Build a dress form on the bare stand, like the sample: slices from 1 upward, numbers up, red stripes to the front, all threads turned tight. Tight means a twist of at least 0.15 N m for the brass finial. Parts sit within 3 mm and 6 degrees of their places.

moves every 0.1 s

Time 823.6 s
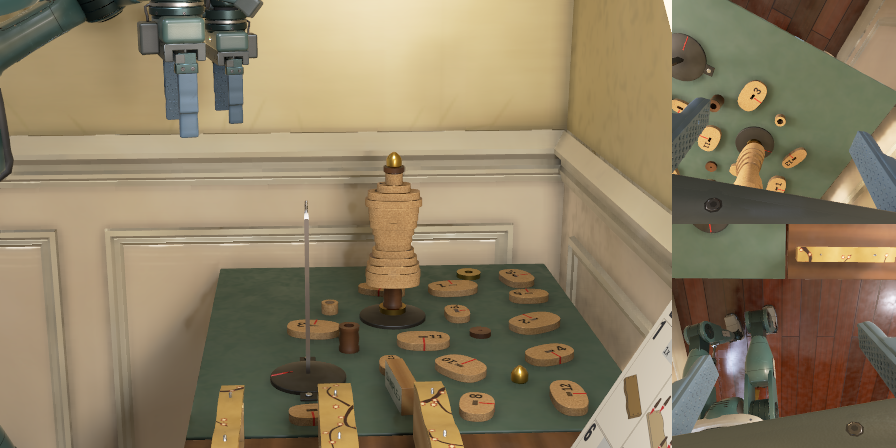C516 R454567572500600501528501404110e407526515 L459581666500600500472500596110e401537713

hold
L506500511500495500500
L516499529500488500500
L526505546500481500500
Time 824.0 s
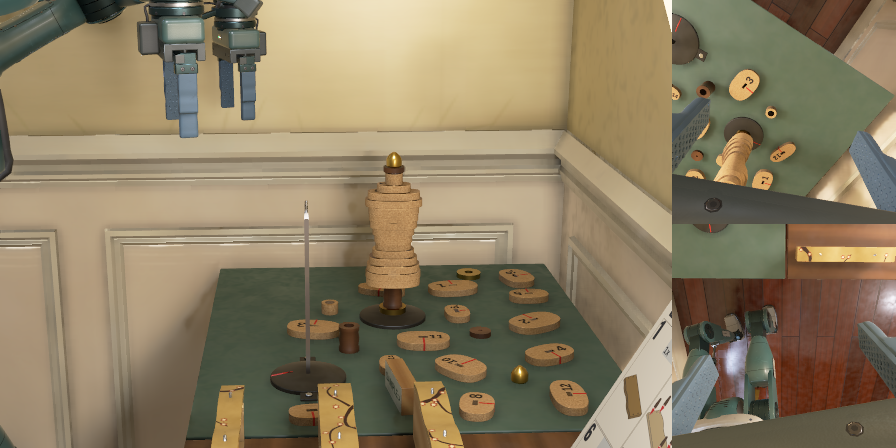C516 R454567572500600501528501404110e407526515 L463580674500600500461500592110e401538714

L532516553500476500500
L533528554500472500500
L532536552500470500500
L529538552500471500500
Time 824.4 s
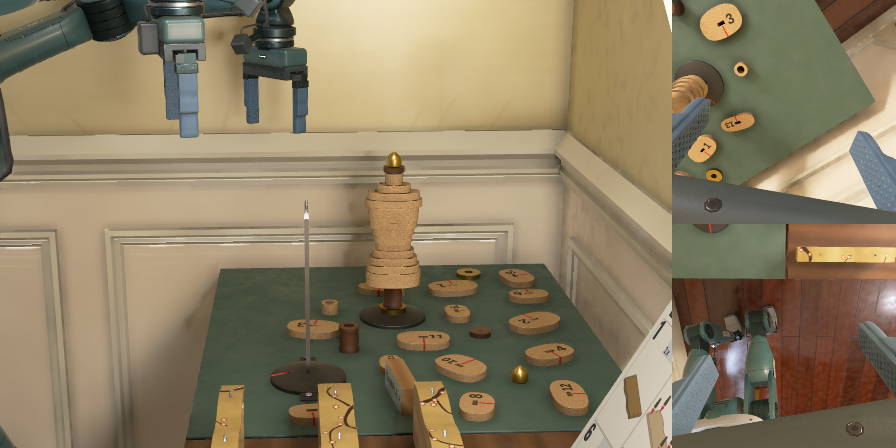C516 R454567572500600501528501404110e407526515 L476592696499600499428500570110e404545715

L526537552501473499500
L520530545501478499500
L514520534501485499500
L508510519501493499500
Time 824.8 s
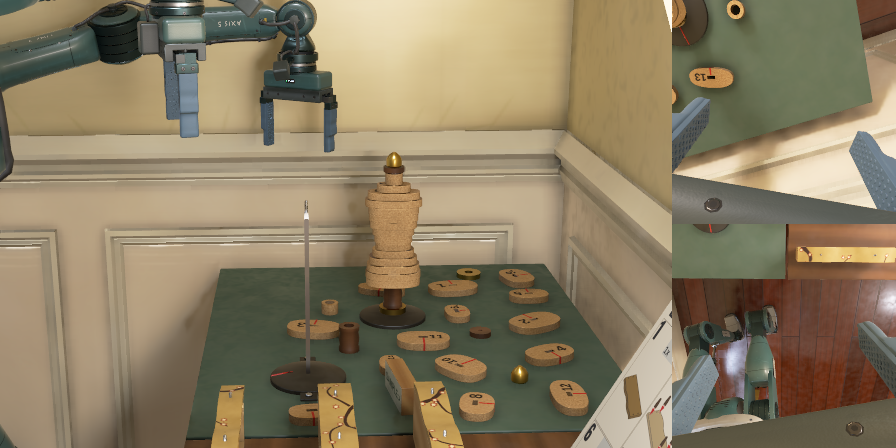C516 R455567572500600501528501404110e407526515 L484603713500600500412500547110e408554712

L503504507
hold
L500500500500500500500
hold
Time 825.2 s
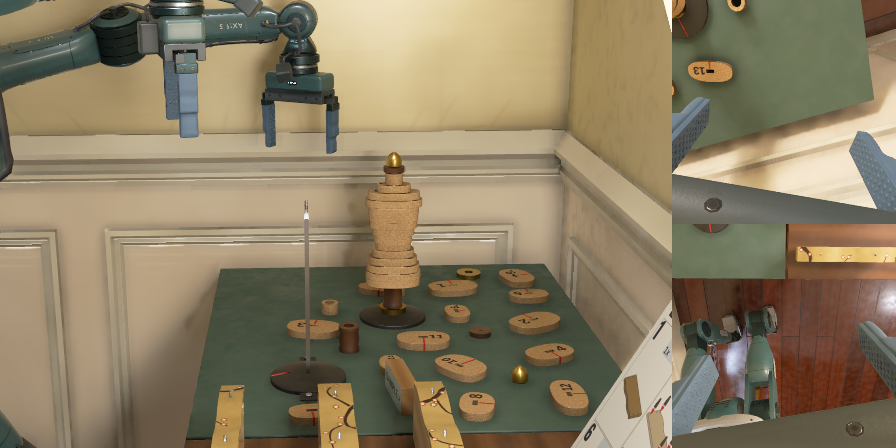C516 R454567572500600501528501404110e407526515 L484603714500600500411500547110e409555711

hold
hold
B504502496
B513508487
B526516474
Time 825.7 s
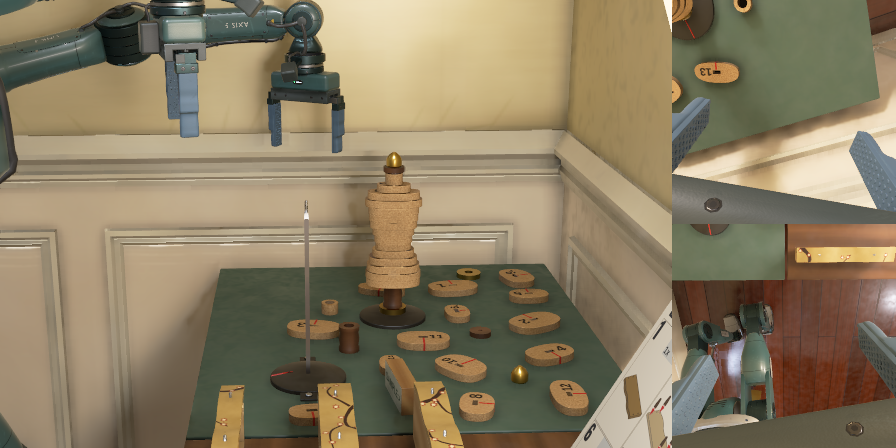C516 R455567572500600501526501403110e407526515 L488603712501600500413500549110e412555712

B537524463
B545528456
B549530452
B548529453
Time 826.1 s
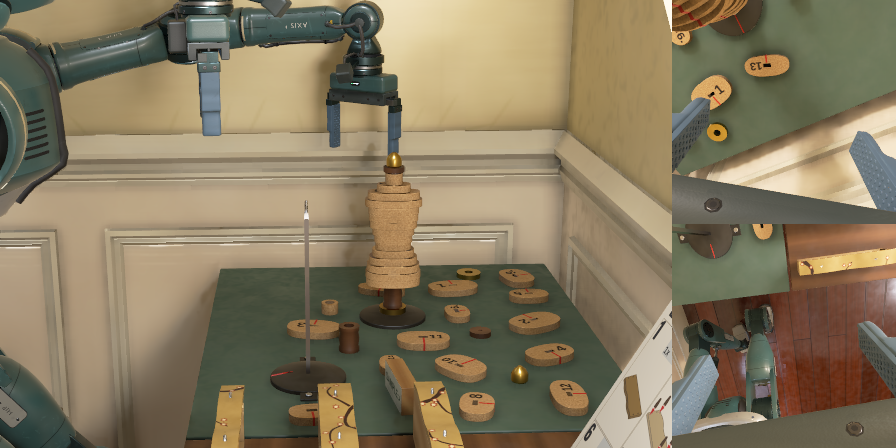C516 R463567574500600501515501401110e408526524 L511603710500600500419500558110e437555718

B543526457
B533520466
B521513478
B510505491
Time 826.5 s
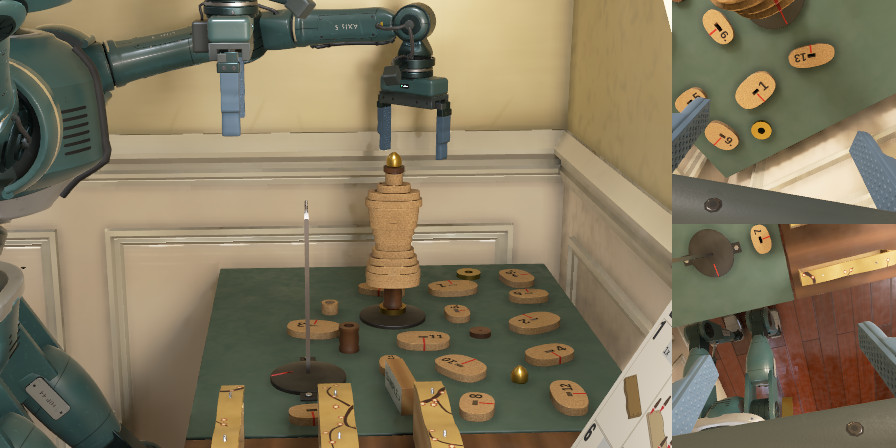C516 R470567575500600501505501400110e410526530 L532604705500600500425500566110e458555721

B511500499
B524499502
B541500501
B551500500
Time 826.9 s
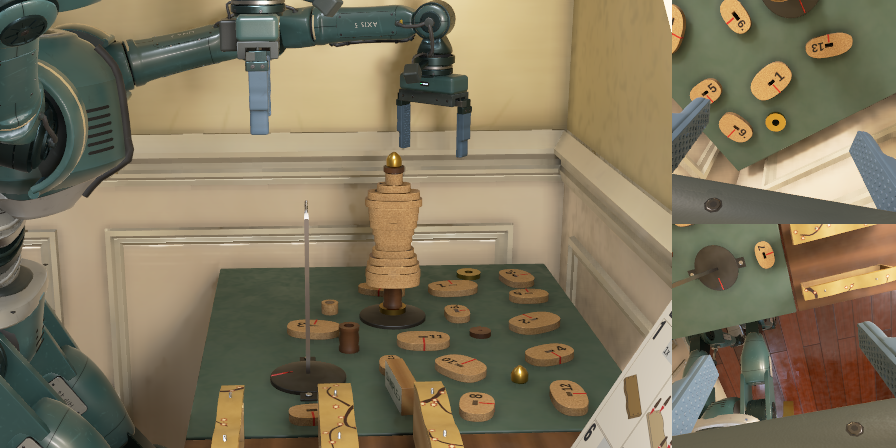C516 R481567575500600501505501400110e419526531 L543603706501600500425501566110e467555721

B554500500
B548500500
B536501500
B518501500
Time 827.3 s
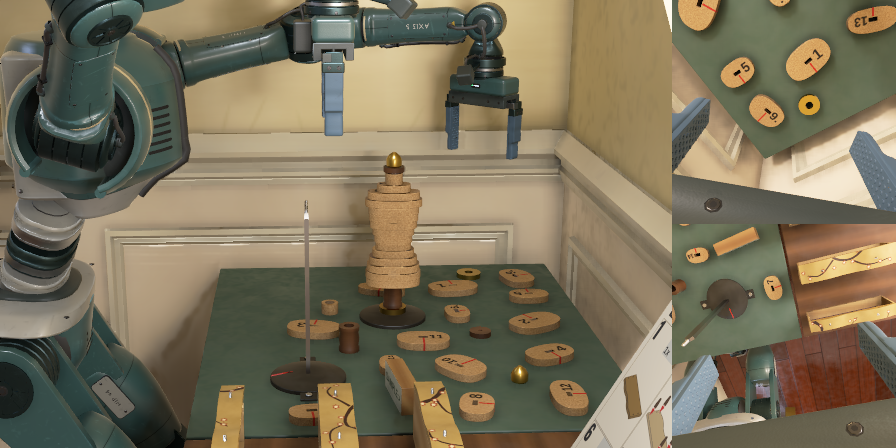C516 R500567576500600501505501400110e439526532 L562604707500600500425500566110e487555722

hold
hold
hold
hold
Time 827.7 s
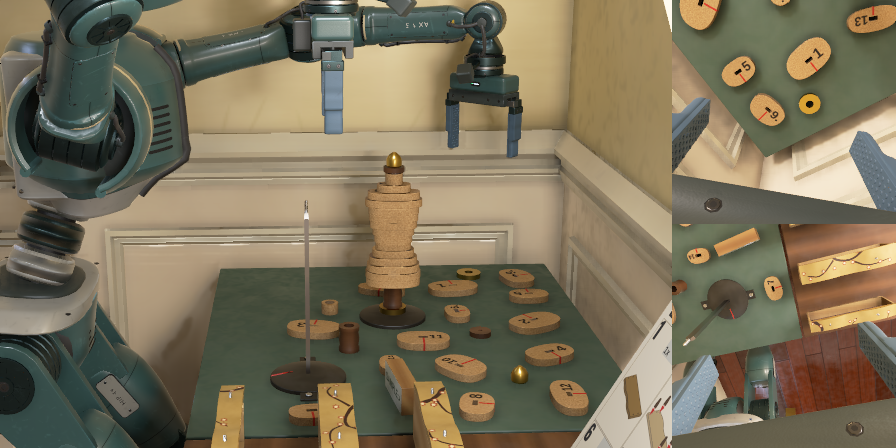C516 R499567576500600501505501400110e440526532 L561603707500600500425500566110e488555722

hold
hold
hold
R500503500 L500503500
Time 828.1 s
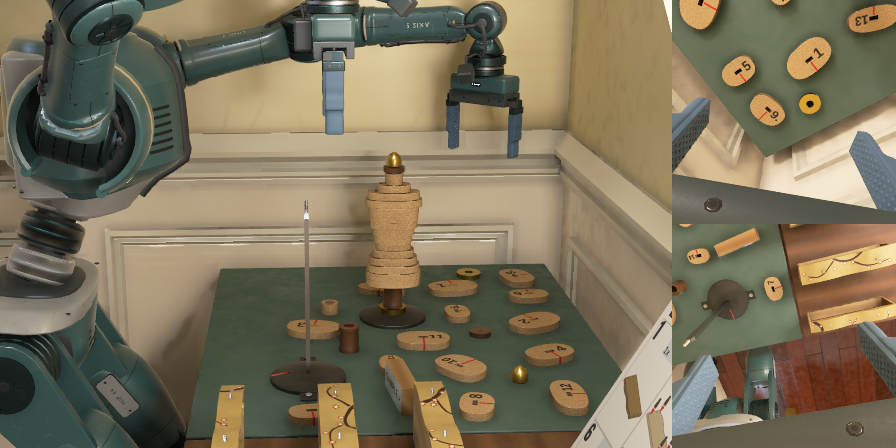C516 R499567576500600501505501400110e440526532 L561603707500600500425500566110e488555722

R500509500e500509500 L500509500e500509500
R500517500e500518500 L500517500e500518500
R500524500e500523500 L500525500e500524500
R501527500e500524499 L500527500e500524501
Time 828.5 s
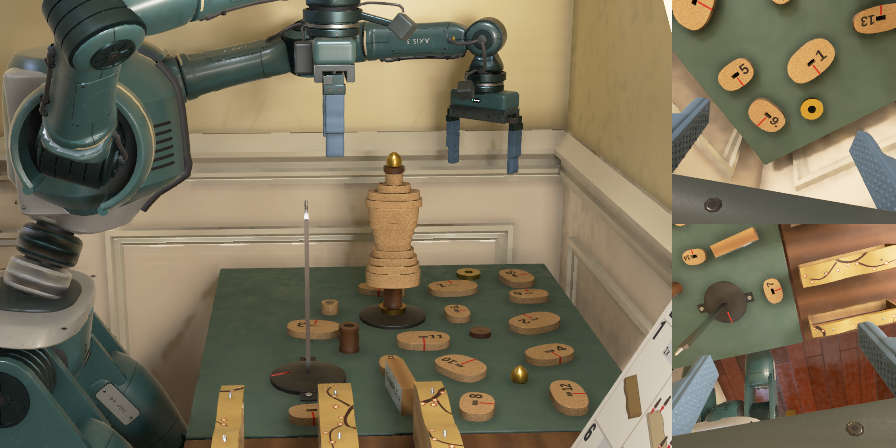C516 R500575576500600501505501400110e440532532 L562612707500600500425500566110e488562722

R500526500e500524499 L500526500e500524501
R500523500e500523499 L500523500e500523500
R500521500e500522500 L500521500e500522500
R500521500e500522500 L500521500e500521500
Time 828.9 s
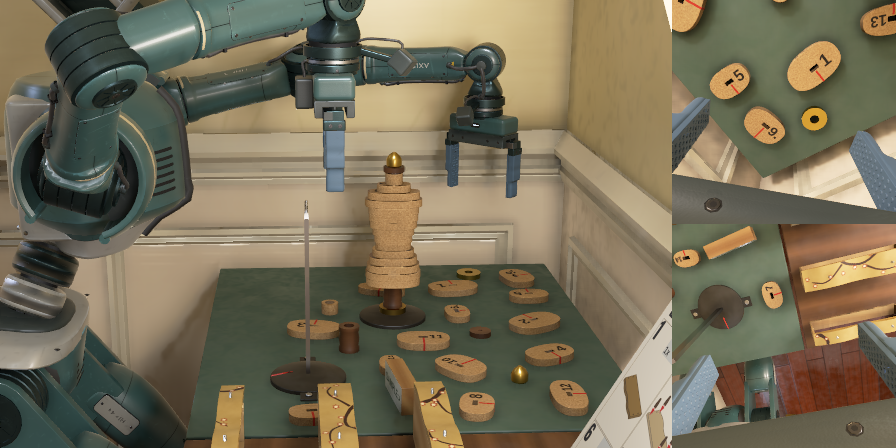C516 R500585576500600501505501400110e440542531 L561622707500600500425500566110e488571723

R500522500e500521500 L500521500e500521500
R500519500e500520501 L500518500e500520499
R500511500e500516502 L500512500e500516498
R500503500
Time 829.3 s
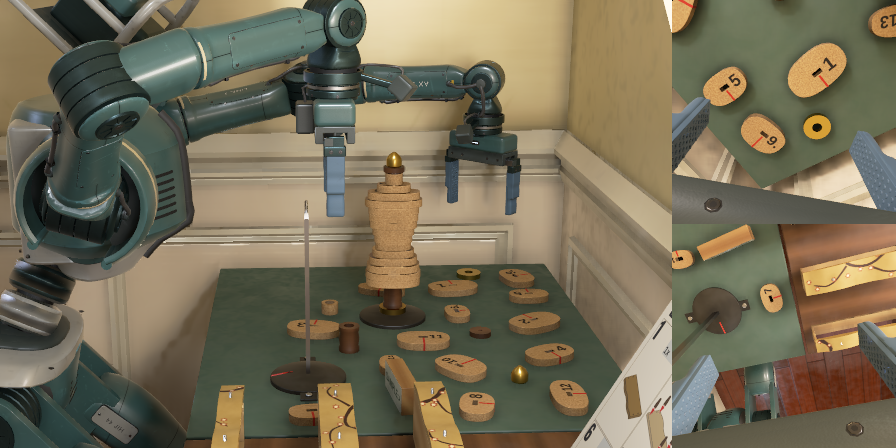C516 R500591576500600501505501400110e440550532 L562628707500600500425500566110e488580722

hold
hold
L500501500
hold
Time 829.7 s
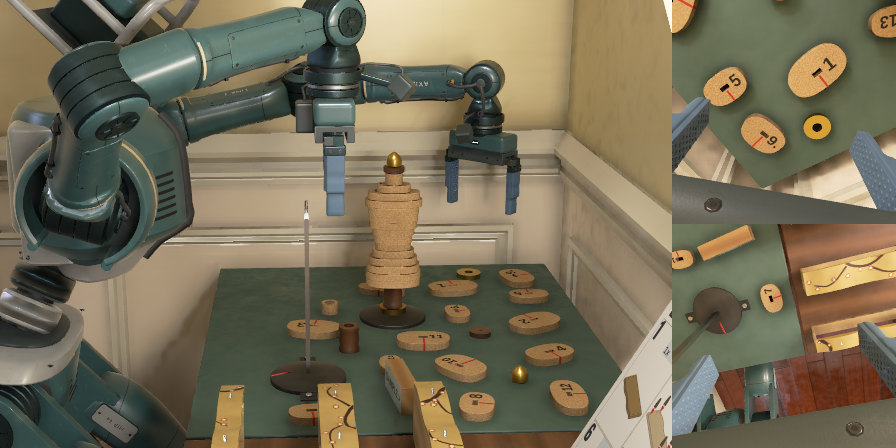C516 R500591576500600501505501400110e440551532 L562628707500600500425500566110e488580722

L500499506502497499473
L501495519506490495500
L502498530511484492460
L503510535514480491460
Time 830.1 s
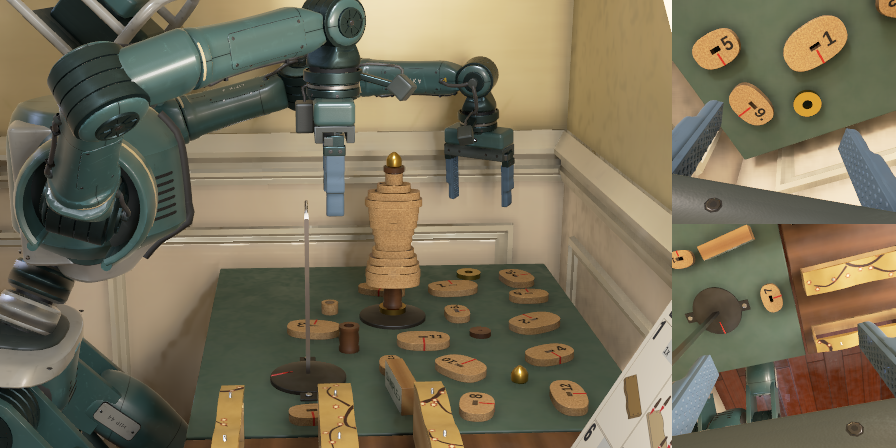C516 R499591576500600501505501400110e440551532 L562627715507599511415500553087e486577727

L503525533517478491500
L502533529518477492500
L500537524518477493500
L499541519518477495500
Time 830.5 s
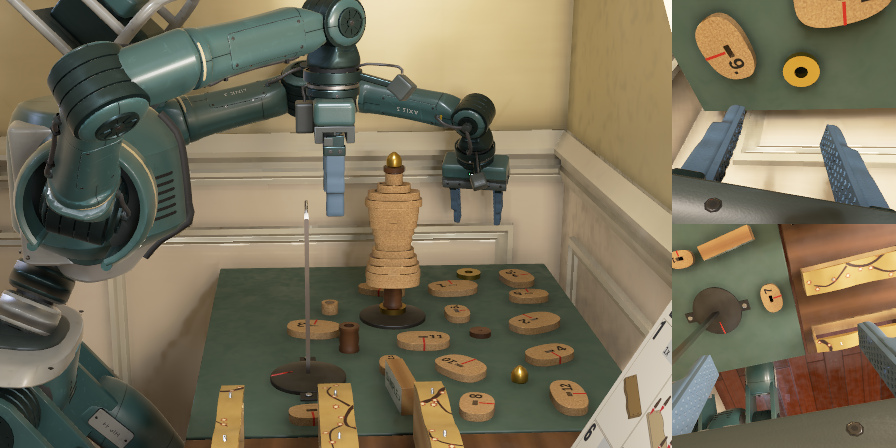C516 R500591576500600501505501400110e440551532 L563641727509592539403500522060e486580729

L497543517519478497500
L495543516519480498500
L495538513516485499500
L495529508511492499500
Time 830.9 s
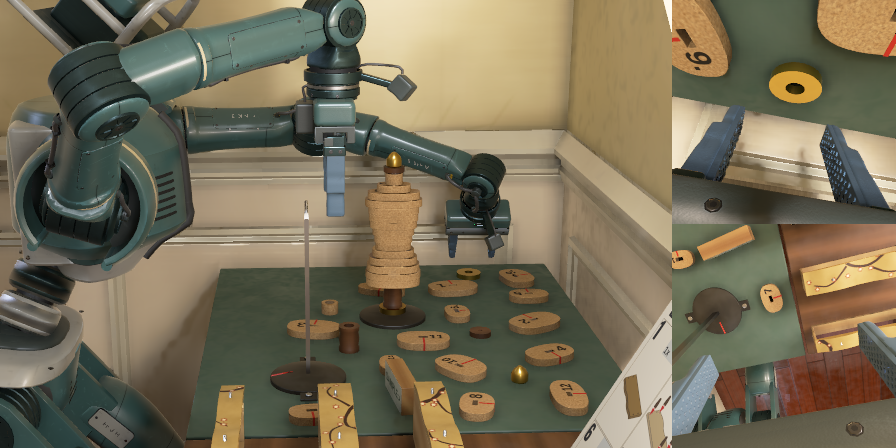C516 R500591576500600501505501400110e440551532 L561658733498579561400500497060e491594717

L497517504507497500500
L499507502
L500502500501500500500
hold
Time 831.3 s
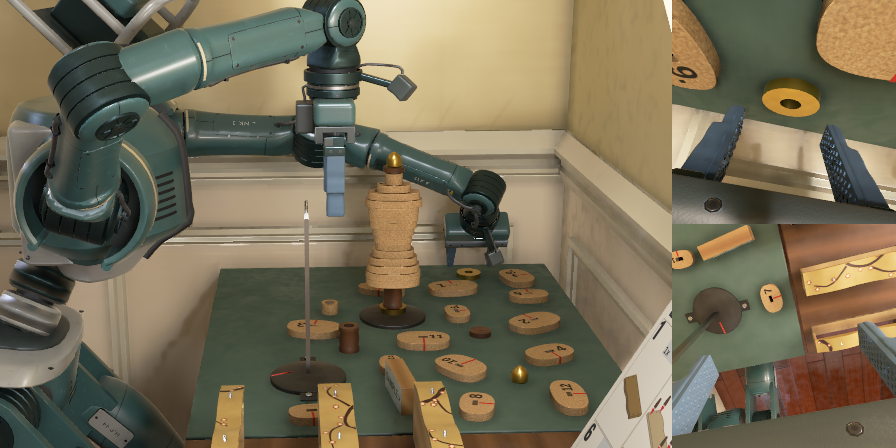C516 R500591576500600501505501400110e440551532 L560661734498576564400501495060e491599714

hold
L499505500
L499509499
L499511500
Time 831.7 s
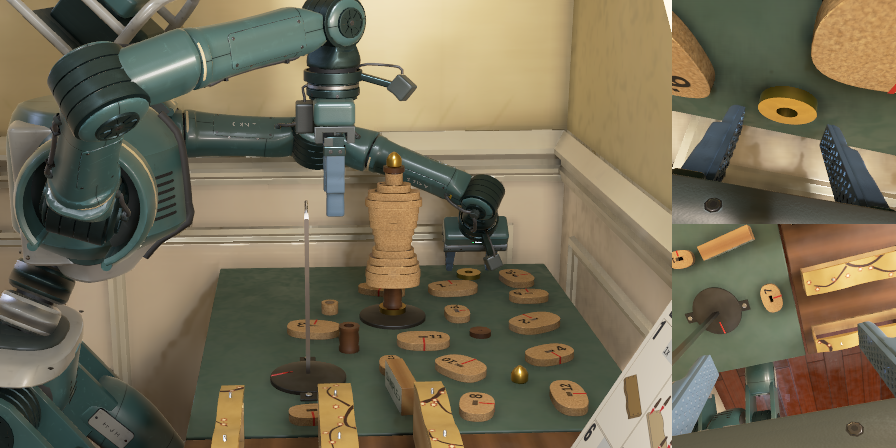C516 R500591576500600501505501400110e440551532 L560663733498576564400501496060e491600714

L500508500
hold
hold
hold
L500500500500500500479
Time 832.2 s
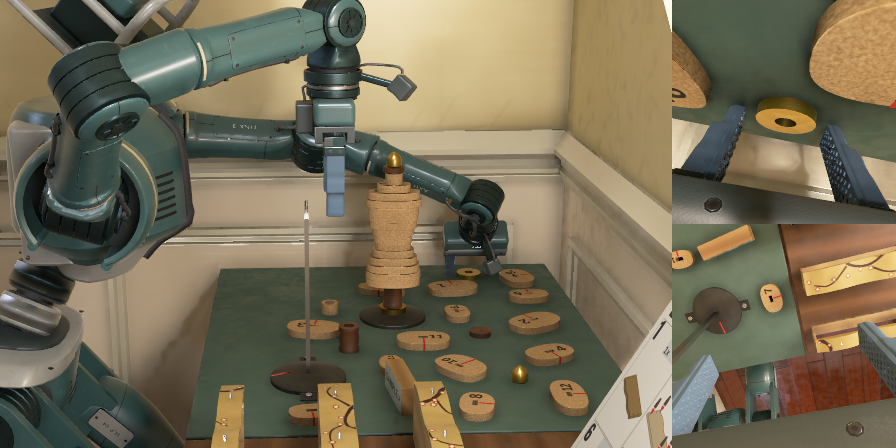C516 R500591576500600501505501400110e440551532 L560665734498576564400501496060e491601714

hold
hold
hold
hold
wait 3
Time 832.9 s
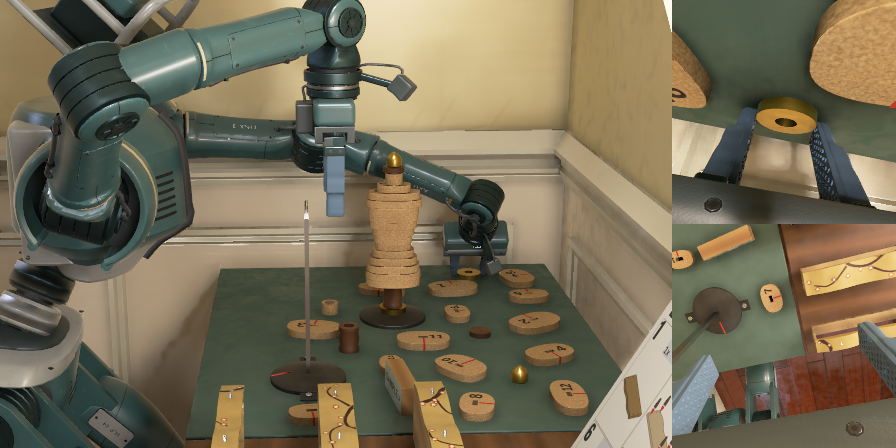C516 R500591576500600501505501400110e440551532 L560665734498576564400501496043e491601714

L500492499500501500500
L500482497500503500500
L502465490500508500500
L504453480500515500500e495462519
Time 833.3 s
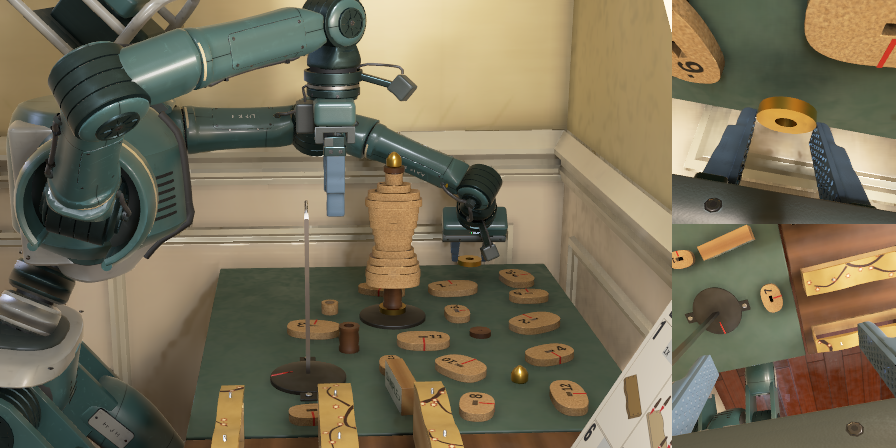C516 R500591576500600501505501400110e440551532 L561655731503576565400501504043e491594717

L505445470500520500500e493458516
L503445462500523500500
L501447457500525501500
L499450454500527501500
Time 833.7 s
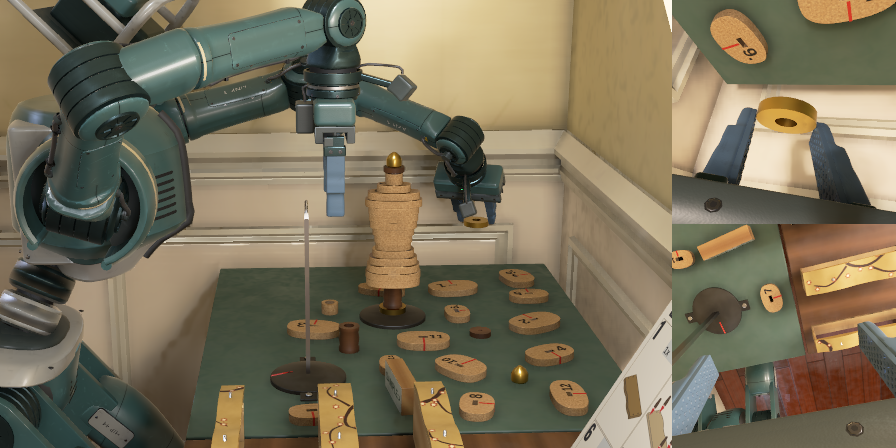C516 R500591576500600501505501400110e440550532 L561633715524576560407500537043e487577722

L497454454500527500500
L495457453500528500500
L491461453500529500500
L488462451500530501500
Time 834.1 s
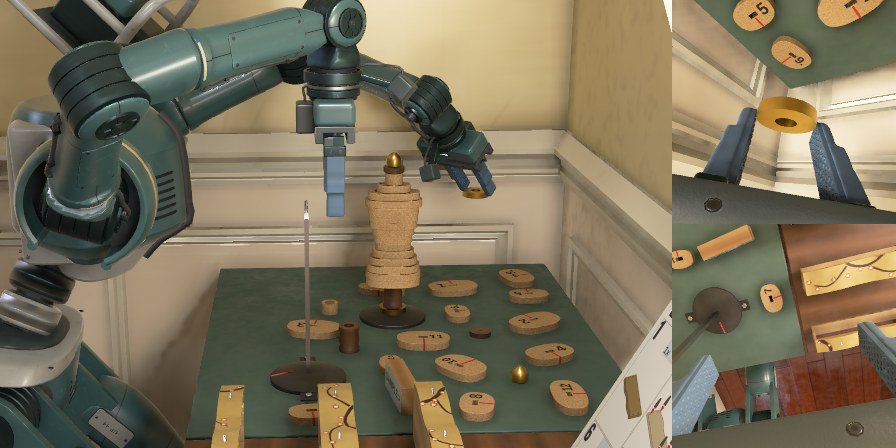C516 R500591576500600501505501400110e440550532 L558615695547576545430500572043e483564724

L483465449500532501500
L479468447500534500500
L474472447499535500500
L470476448499535501500e488487510
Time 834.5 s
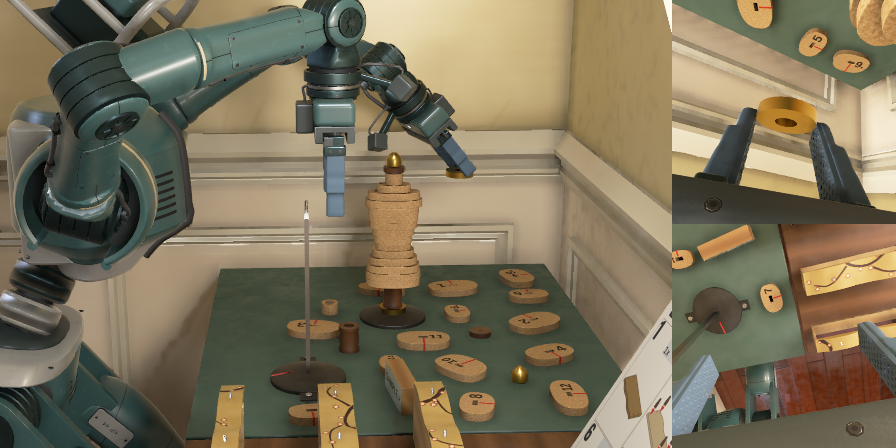C516 R500591576500600501505501400110e440550532 L549602673562576518473500596043e477557727

L466480448500536501500e489490510
L462484448500536500500e492494509
L459488450500536500500e495498509
R500500500 L456491451499536500500e498501507
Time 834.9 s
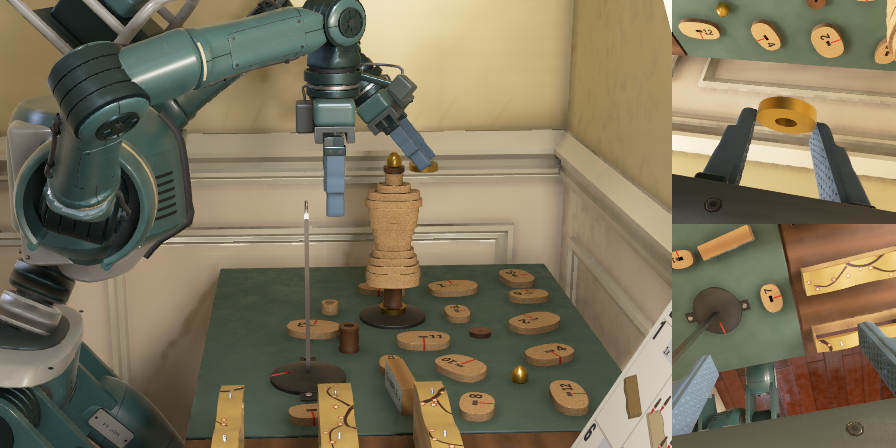C516 R500591576500600501505501400110e440551532 L532596652563576485525499597043e474553731

L454494451499535500500e501503503
L453496451500535501500e504505498
L452497451500534501500e507506492
L451498450499533501500e510507487
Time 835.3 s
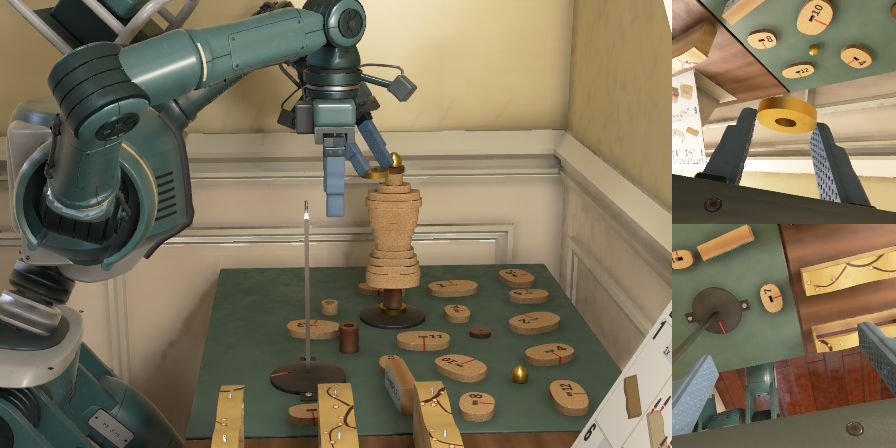C516 R500591576500600501505501400110e440551532 L512594632547577457568500573043e475555730

L452500452499531500500
L455502456500529500500
L467504469500521500500
L479504483500512500500
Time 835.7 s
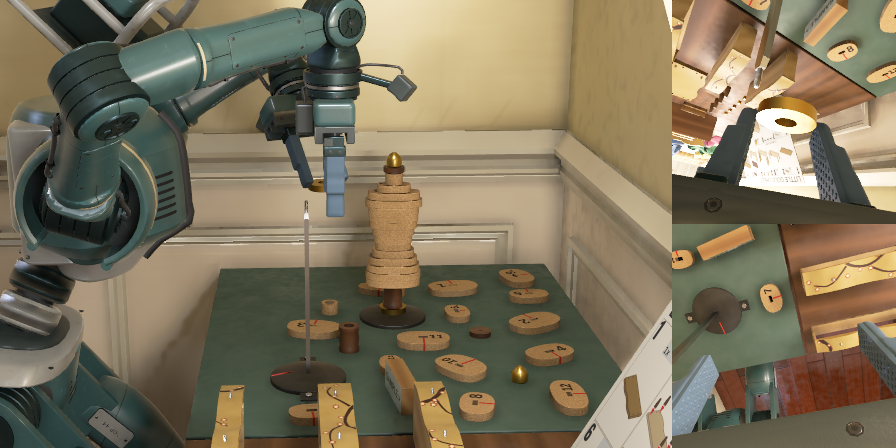C516 R500591576500600501505501400110e440550532 L496595616529577443589499545043e480558723

L491503494499505500500
hold
hold
hold
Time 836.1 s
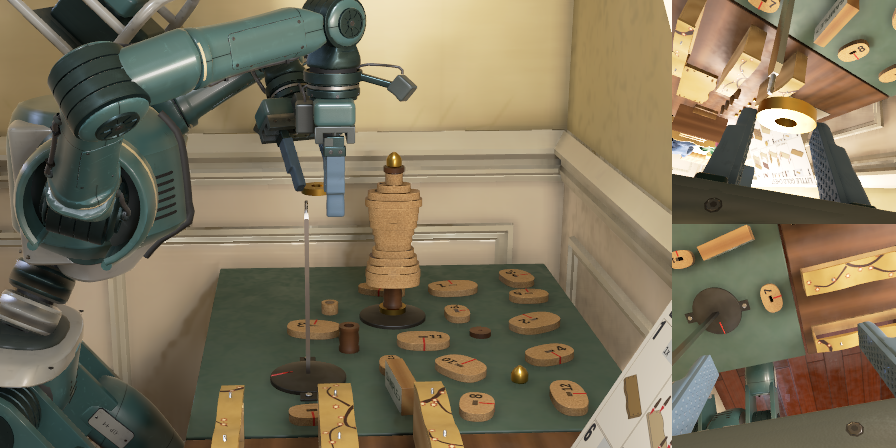C516 R500591576500600501505501400110e440551532 L495596615528576441591500542043e480559722

L495501498
L490503497
L489505497501500500500
L493506498
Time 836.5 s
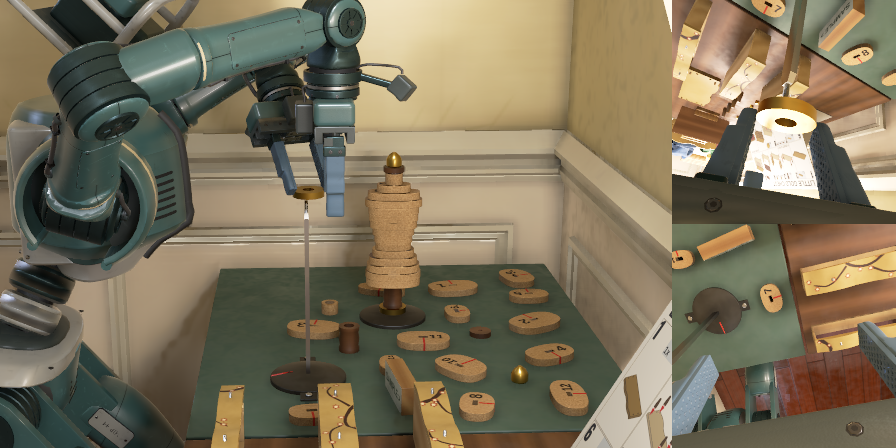C516 R500591576500600501505501400110e440551532 L491597614528577442590499543043e480558721

L496508499
L499509499
L500512500
L500516500e502503500
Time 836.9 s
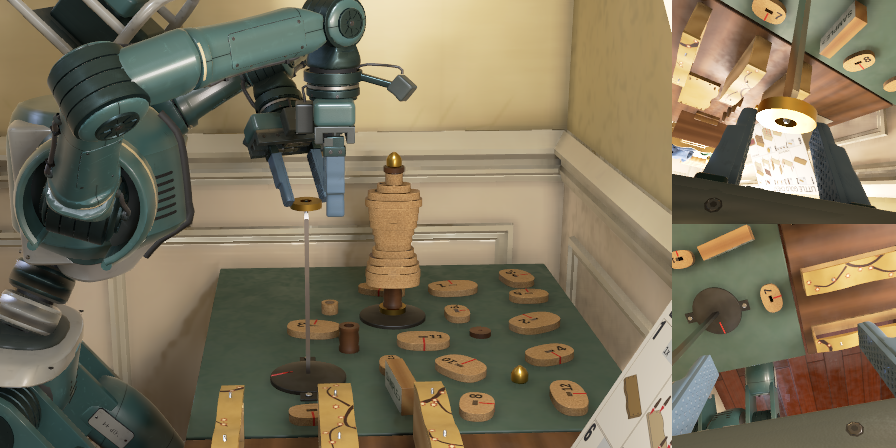C516 R500591576500600501505501400110e440551532 L491601614528577442590500543043e481559721

L500521500e502504500
L499526500
L500538500
L500548501
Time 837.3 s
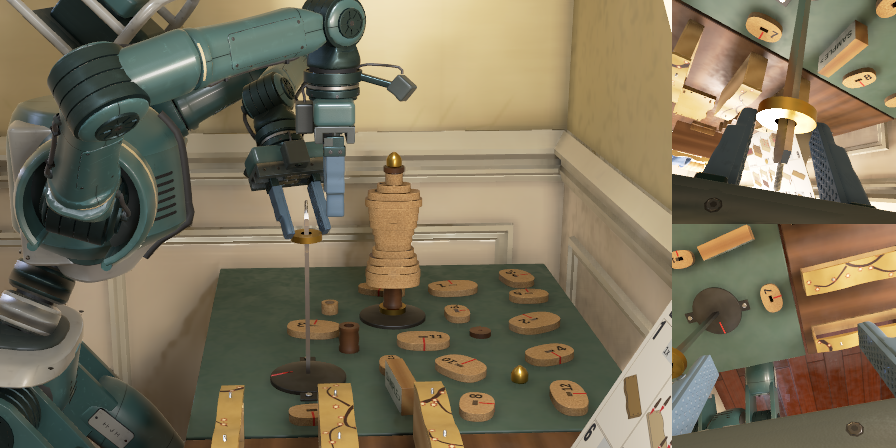C516 R500591576500600501505501400110e440551532 L491615614528577442590499543043e483563720

L500555500
L499557500
L499559500
L499558501
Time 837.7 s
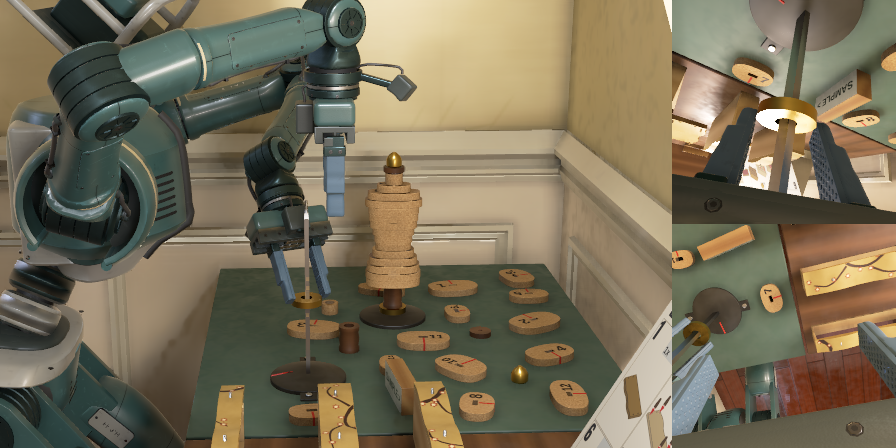C516 R500591576500600501505501400110e440551532 L491639614528577442590499543043e488575717

L500556501
L500552500
L500541500
L499528500
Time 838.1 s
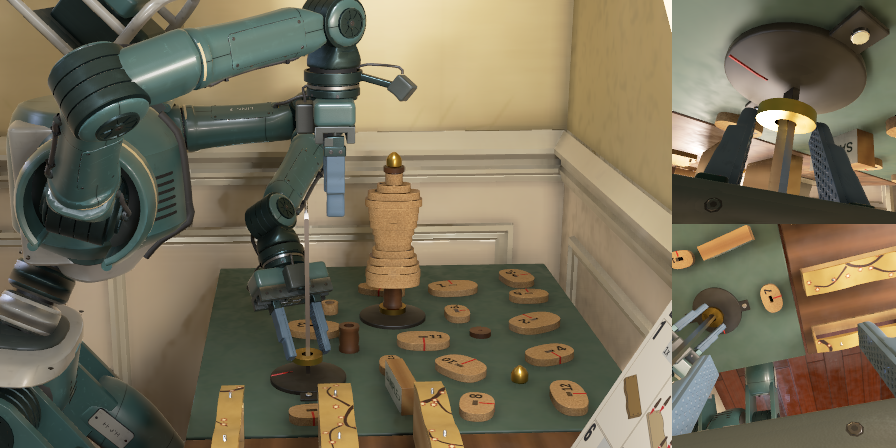C516 R500591576500600501505501400110e440551532 L491658614528577442590499543042e491591715

L499516500
L500509500500500500518
L500504500
hold
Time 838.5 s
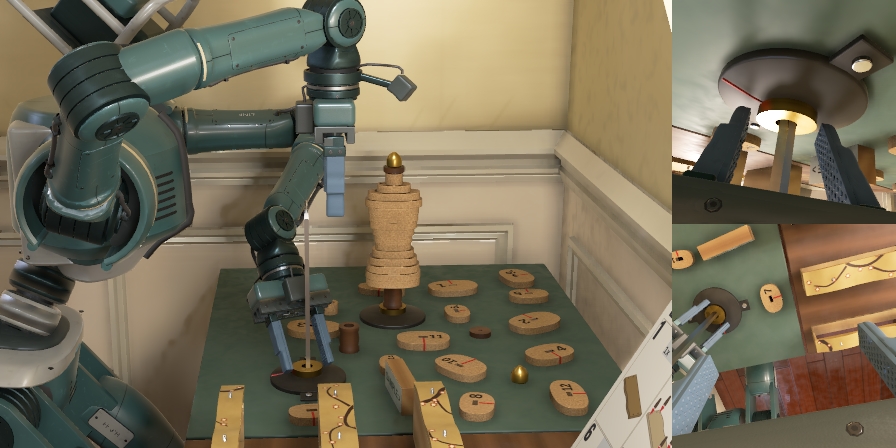C516 R500591576500600501505501400110e440551532 L491662614528576442590499543056e491595714

hold
L500500500
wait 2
L498493505500499500500
L497485512500495500500
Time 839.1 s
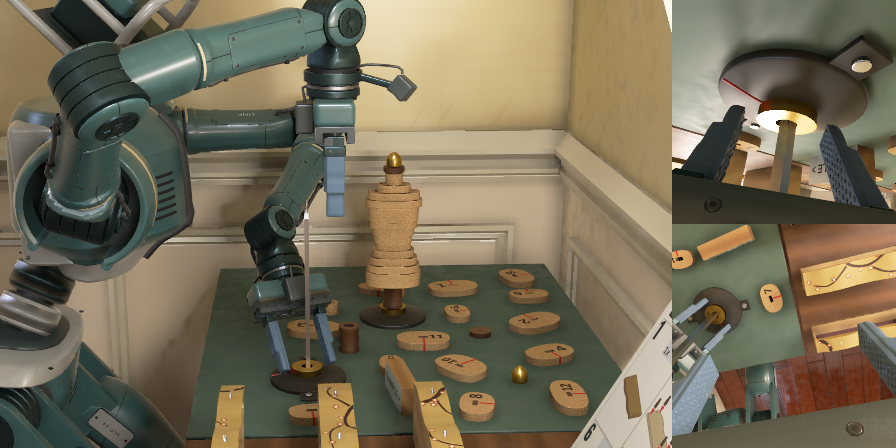C516 R500591576500600501505501400110e440551532 L491662614528577442590499543060e491594715

L498479525500487500500
L501478537500478501488e495490521
L510480544500471501500e494490521
L521483544500467500500
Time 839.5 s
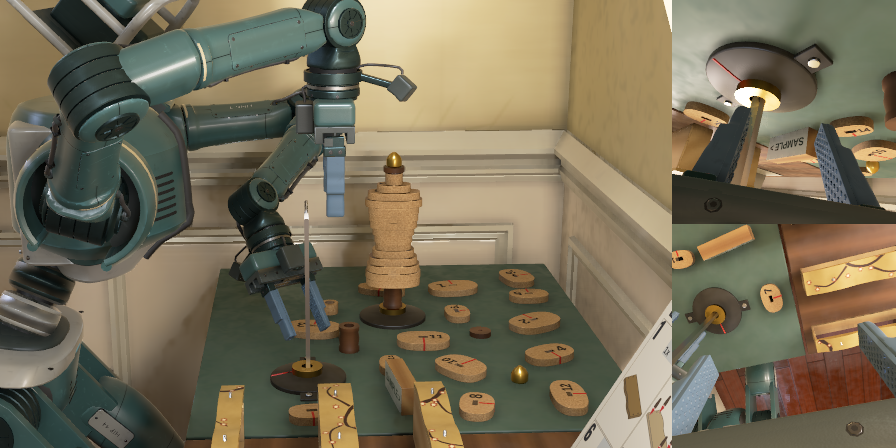C516 R500591576500600501505501400110e440551532 L490654626540577450579500562052e489590723

L532490539500466500500
L537498533500468500500
L530506522500476500500
L519509511501484500500
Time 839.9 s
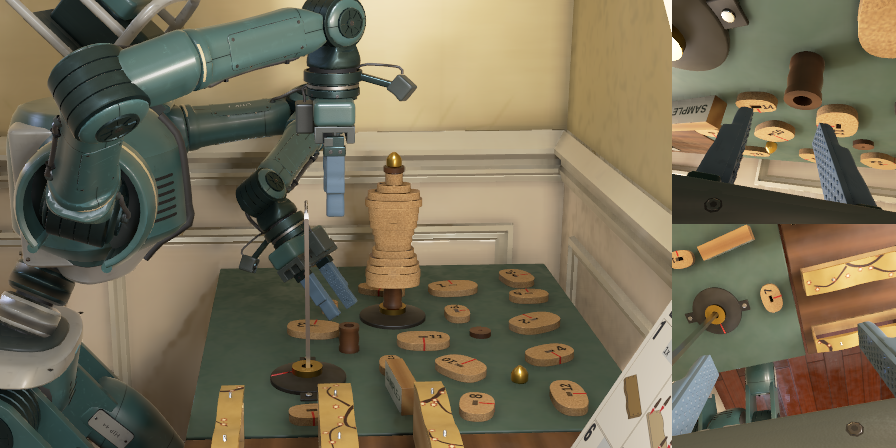C516 R500591576500600501505501400110e440551532 L503651641558577472543500590048e488590727

L509507504
L503503501500498499500
hold
L499500500500500500500
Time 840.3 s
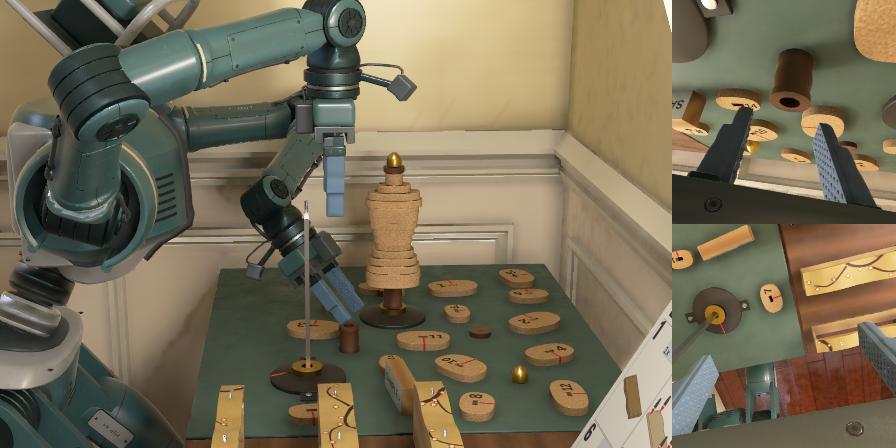C516 R500591576500600501505501400110e440551532 L507653643561576478534500594048e489592726

hold
hold
L501508500
L502516500
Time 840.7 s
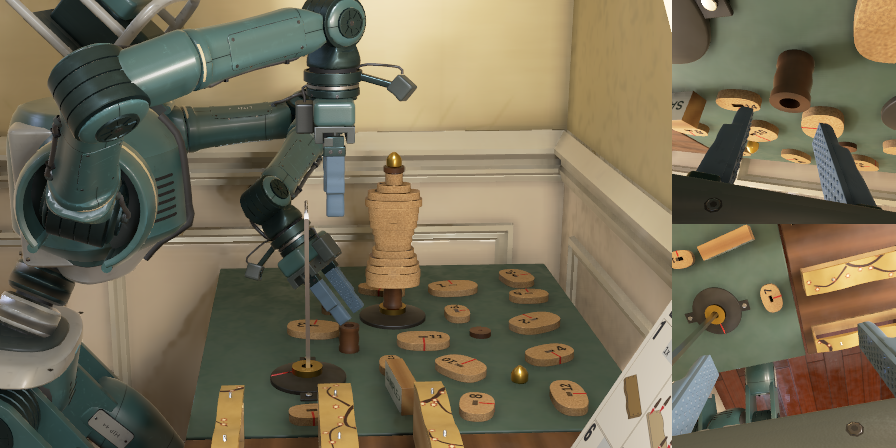C516 R500591576500600501505501400110e440551532 L507654643561576478534500594048e489592725

L502521500
L501520500
L500516500
L499511500
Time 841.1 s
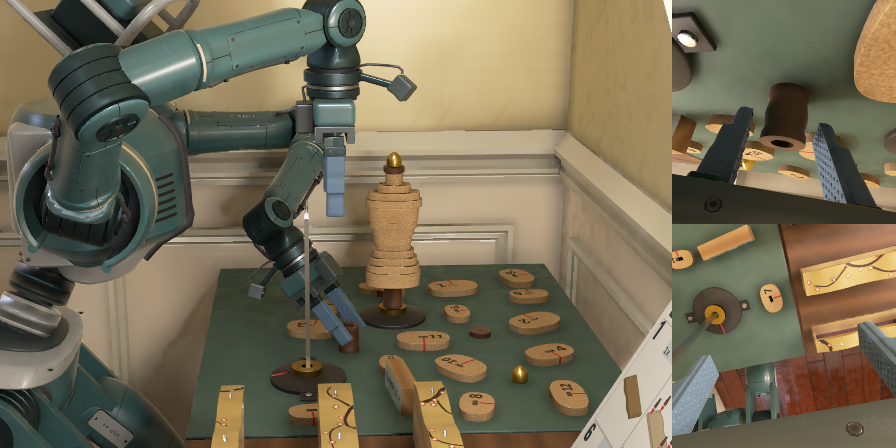C516 R500591576500600501505501400110e440551532 L507662643561576478534500594048e489597725

L500506500
hold
hold
L499500500500500500479
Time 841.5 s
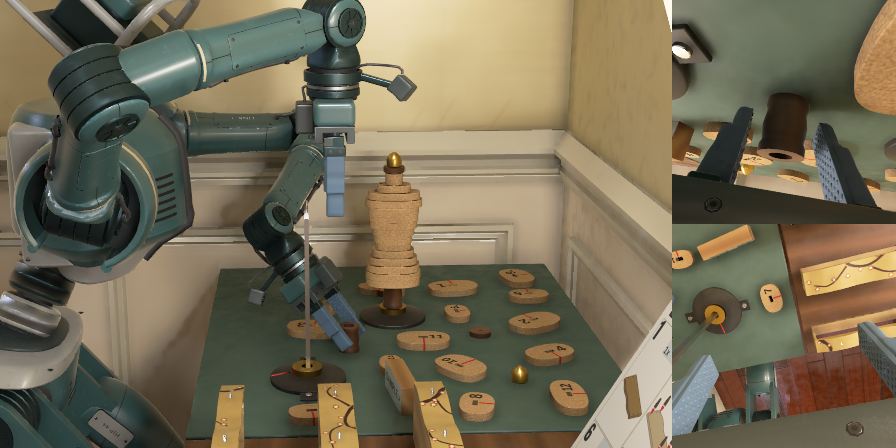C516 R500591576500600501505501400110e440551532 L507664643561577478534500594048e489598724

hold
L500500500
hold
hold
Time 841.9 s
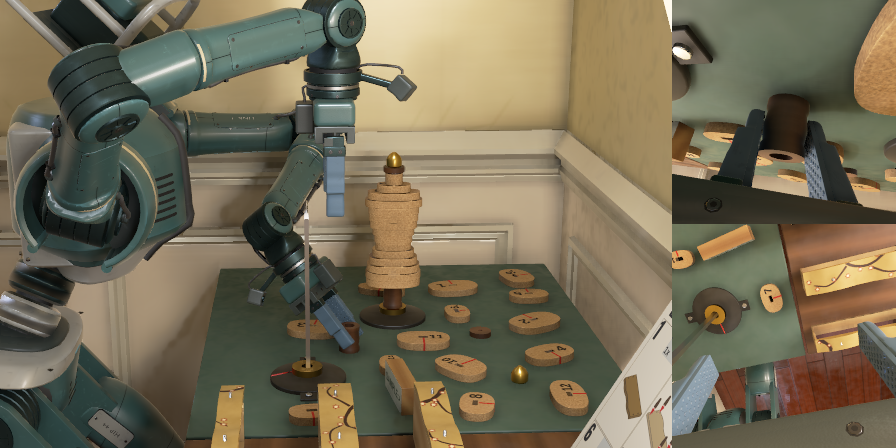C516 R500591576500600501505501400110e440551532 L507664643561577478534500594031e489598724

hold
L500492500
L499481498500502500500
L497463493500507500500
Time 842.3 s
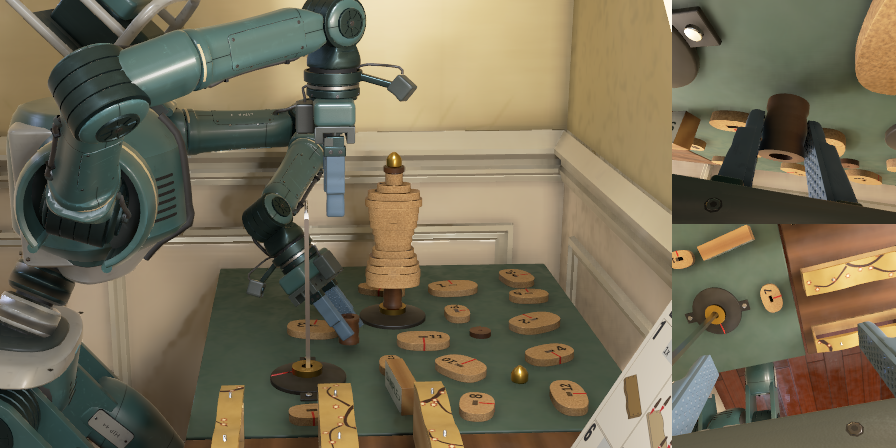C516 R500591576500600501505501400110e440551532 L507658642560577477536500593031e489596725

L495447488500512500500
L493437486500517500500
L492434484500520500500
L493434484500521500500
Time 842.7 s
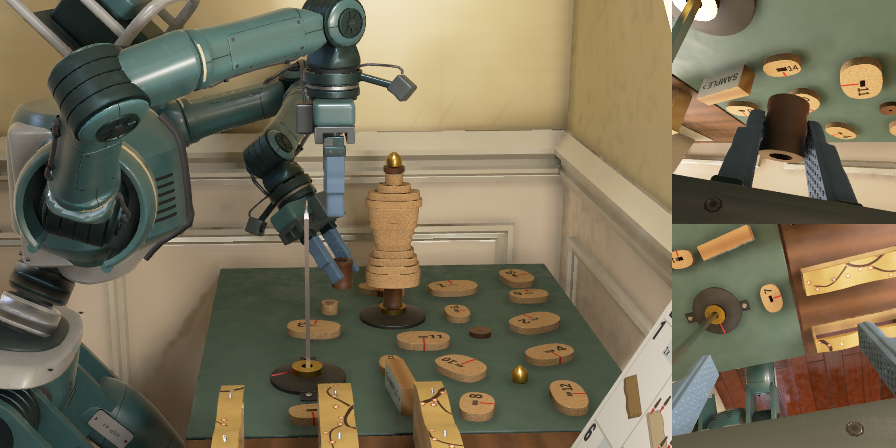C516 R500591576500600501505501400110e440551532 L504632636552577463558500582031e486580729

L493435483500522500500
L493437481500523500500
L491439478500523500500
L487444473500522500500
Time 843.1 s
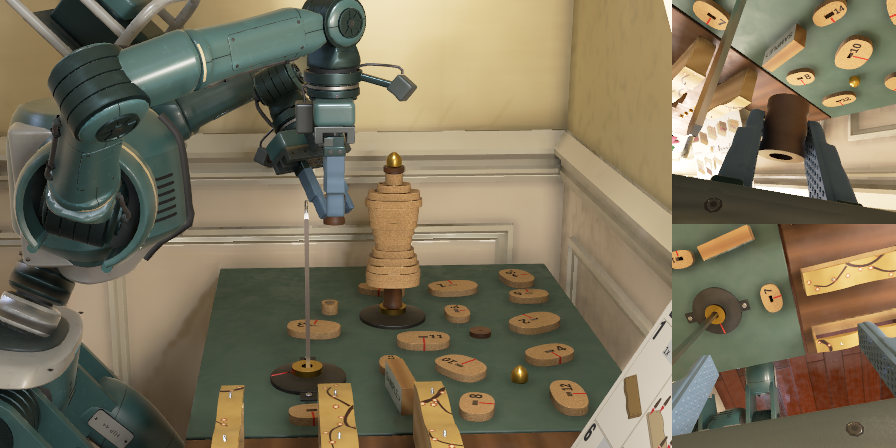C516 R500591576500600501505501400110e440551532 L500606628538577448581500559031e482569732

L484451469500520500500
L486468473500514500500
L489483480499509500500
L494495490
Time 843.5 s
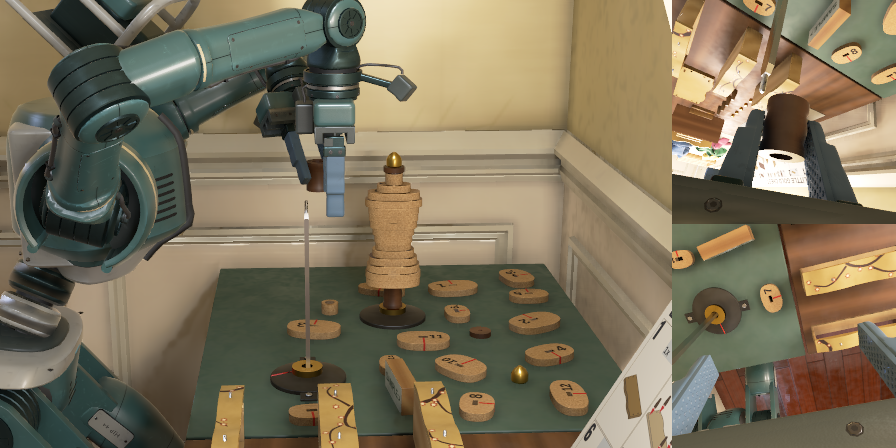C516 R500591576500600501505501400110e440551532 L495594618527577442590500543031e482565724

hold
hold
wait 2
L495502495
L491503490501500500500
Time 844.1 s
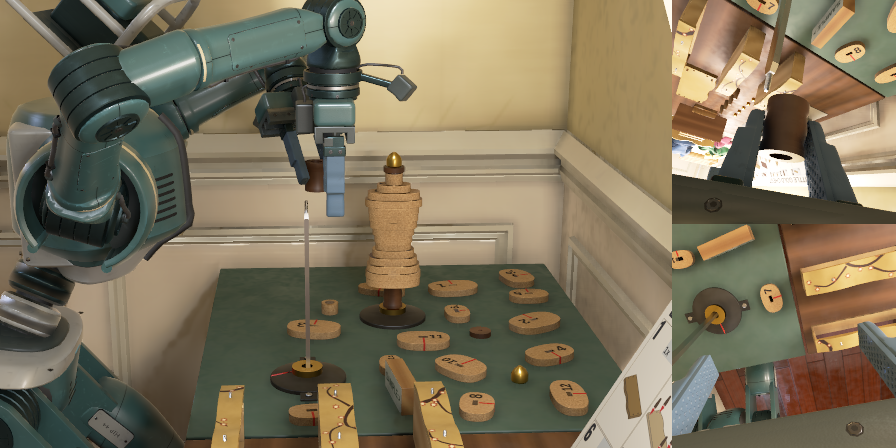C516 R500591576500600501505501400110e440551532 L494594617527576442590500543031e483565723

L491505489
L494507493
L497508497
L499509499
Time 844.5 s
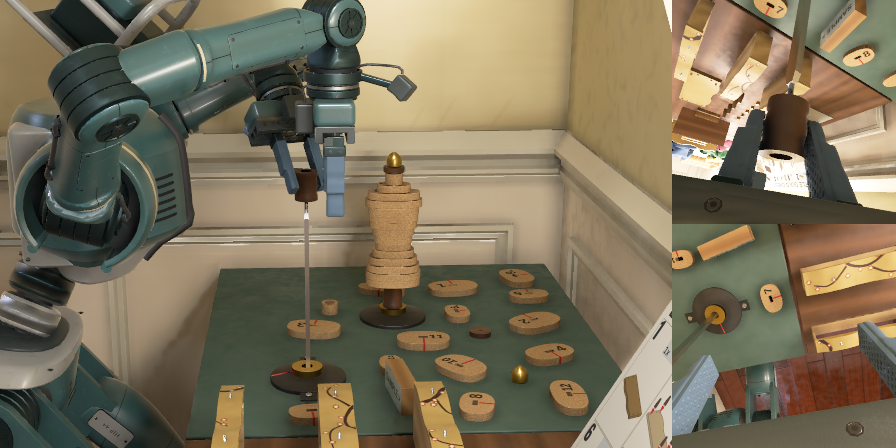C516 R500591576500600501505501400110e440551532 L491597614527577442590500543031e483564720

L500513500
L500517500
L500520500
L500525500e504507501
